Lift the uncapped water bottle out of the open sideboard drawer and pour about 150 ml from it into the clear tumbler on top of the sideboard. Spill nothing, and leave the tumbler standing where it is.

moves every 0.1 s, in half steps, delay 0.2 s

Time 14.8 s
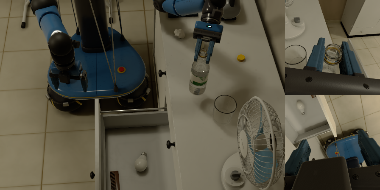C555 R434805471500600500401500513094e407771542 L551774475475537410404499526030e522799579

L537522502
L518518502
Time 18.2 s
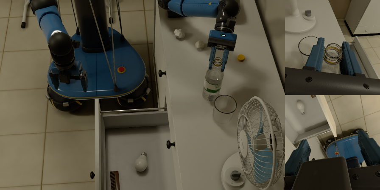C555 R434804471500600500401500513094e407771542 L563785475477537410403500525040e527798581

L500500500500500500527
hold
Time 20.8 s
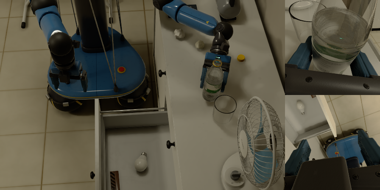C555 R434804471500600500401500513094e407771542 L563815475477538410403500525067e522804586

hold
hold
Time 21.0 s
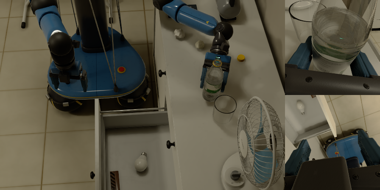C555 R434804471500600500401500513094e407771542 L563815475477538410403500525067e522803586

hold
hold
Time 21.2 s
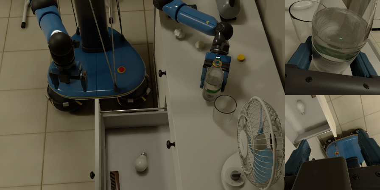C555 R434804471500600500401500513094e407771542 L563815475477538410403500525067e522803586

hold
hold
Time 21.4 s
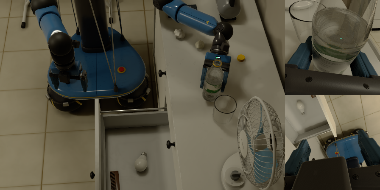C555 R434804471500600500401500513094e407771542 L563815475477538410403500525067e522803586

hold
hold
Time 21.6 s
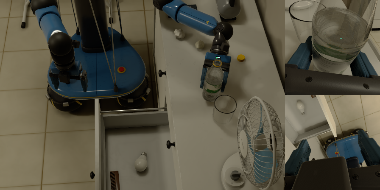C555 R434804471500600500401500513094e407771542 L563815475477538410403500525067e522803586

hold
L500488500
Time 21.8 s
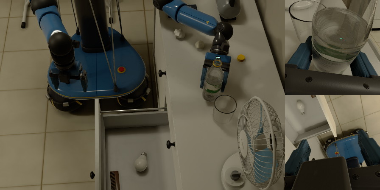C555 R434804471500600500401500513094e407771542 L563815475477538410403500525067e522803586

L498478501499500503500
L488476502501500510500
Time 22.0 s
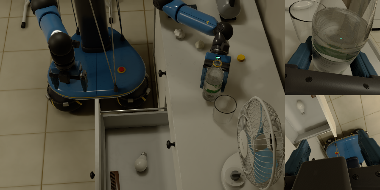C555 R434804471500600500401500513094e407771542 L563815475477538410403500525067e522803586

L478480503505502520500
L468484498505504528500
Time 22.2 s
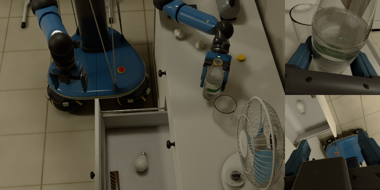C555 R434805471500600500401500513094e407771542 L562813475476537410403498525067e522803586

L463488492507504532500
L463494485509504533500
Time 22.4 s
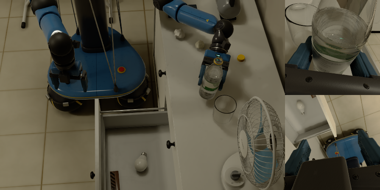C555 R434805471500600500401500513094e407771542 L559811475472537411404489526067e522803585

L464496483509506533500
L467494478509506533500
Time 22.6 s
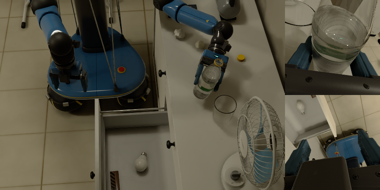C555 R434804471500600500401500513094e407771542 L555811474466536413407476527067e522802584

L469496477509506533500
L471498476509506533500
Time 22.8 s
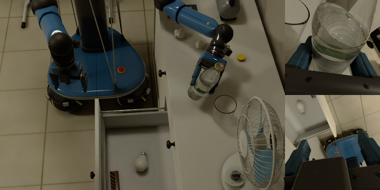C555 R434805471500600500401500513094e407771542 L551810471459534415411463528067e523801582

L473500478512506534500
L474498479511506532500
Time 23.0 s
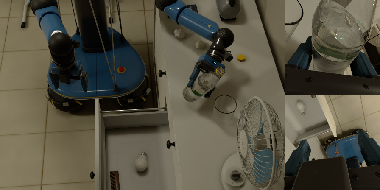C555 R434805471500600500401500513094e407771542 L548811469453532418418451528067e524798579

L476498481511506532500
L478500486511506532500
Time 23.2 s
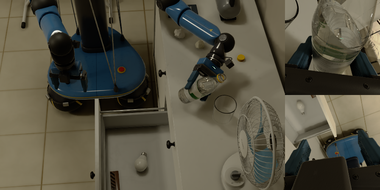C555 R434805471500600500401500513094e407771542 L545811466447529420426439527067e525795576

L478500493513504531500
L480502498513502531500
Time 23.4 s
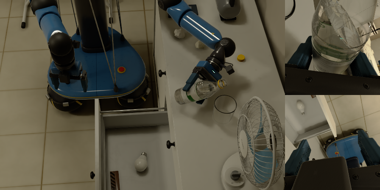C555 R434805471500600500401500513094e407771542 L542811464442525423435429526067e527792572

L482502502513502531500
L483500506513500531500
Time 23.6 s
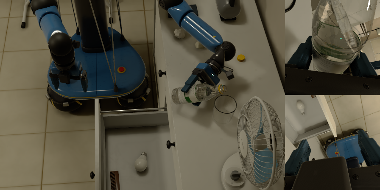C555 R434805471500600500401500513094e407771542 L540811463438522425444420523067e528789570

L486492507510500530500
L489488506510500528500
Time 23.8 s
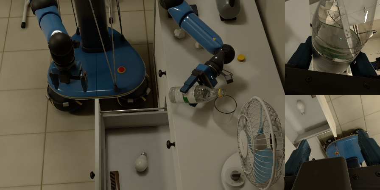C555 R434805471500600500401500513094e407771542 L538812463435518426455413519067e528788569

L493482505510500524500
L495480504509500520500
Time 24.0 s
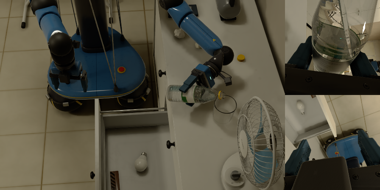C555 R434805471500600500401500513094e407771542 L537812464433513427466407515067e528788569

L495480504507500519500
L497480503507500519500
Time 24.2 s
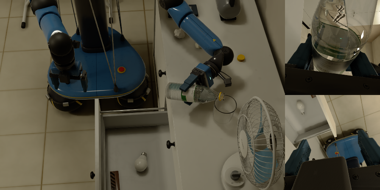C555 R434805471500600500401500513094e407771542 L536810464432510427474404511067e528788569

L496482501505500515500
L498486501503500509500
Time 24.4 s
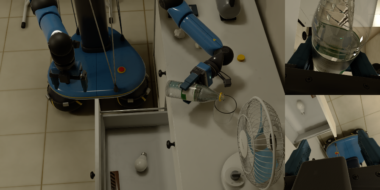C555 R434805471500600500401500513094e407771542 L535808464431507428481402508067e528788569

L499490503502500506500
hold
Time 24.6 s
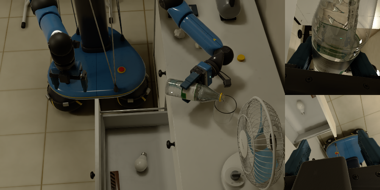C555 R434805471500600500401500513094e407771542 L535806464431505428486401506067e528788569

hold
hold
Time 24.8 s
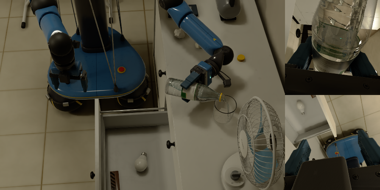C555 R434805471500600500401500513094e407771542 L535806464431505428488401505067e528788569

hold
hold
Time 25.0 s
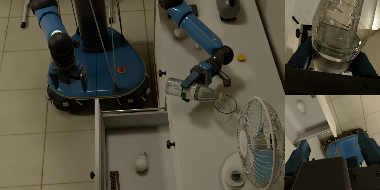C555 R434805471500600500401500513094e407771542 L535806464431504428488401505067e528788569

hold
hold
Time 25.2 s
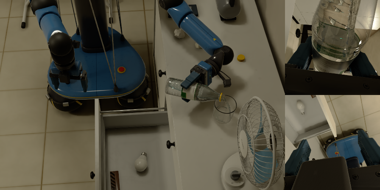C555 R434805471500600500401500513094e407771542 L535806464431504428488401505067e528788569

hold
hold
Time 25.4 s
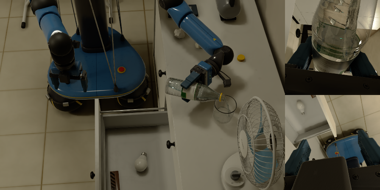C555 R434805471500600500401500513094e407771542 L535806464431504428488401505067e528788569

hold
hold
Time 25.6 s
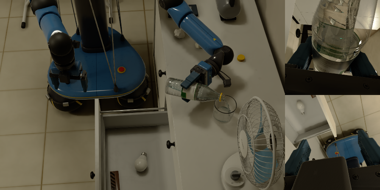C555 R434805471500600500401500513094e407771542 L535806464431504428488401505067e528788569

hold
hold
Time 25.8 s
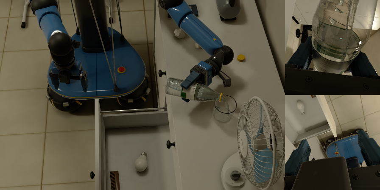C555 R434805471500600500401500513094e407771542 L535806464431504428488401505067e528788569

hold
hold
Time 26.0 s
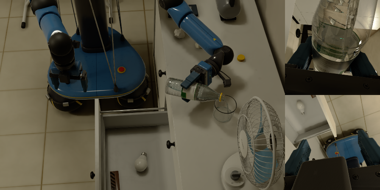C555 R434805471500600500401500513094e407771542 L535806464431504428488401505067e528788569

L498496501501500502500
hold
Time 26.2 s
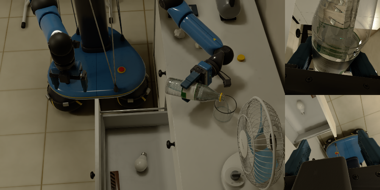C555 R434805471500600500401500513094e407771542 L535806464431504428488401505067e528788569

L498496501501500502500
hold
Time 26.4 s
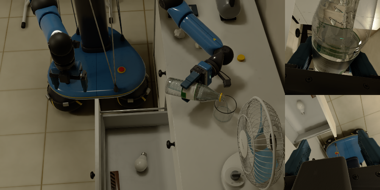C555 R434805471500600500401500513094e407771542 L535806464431504428489401505067e528788569

L501494502501500502500
L501492502501500504500
